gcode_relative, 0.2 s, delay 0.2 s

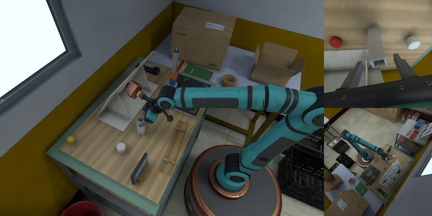R 610 115 141, 51 12 -85, -24 97 0, 70. Base. Camera 297 618 959, 25 -58 -78, -90 -43 4

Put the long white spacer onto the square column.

G91 G1 X1.0 Y0.1 Z-1.4
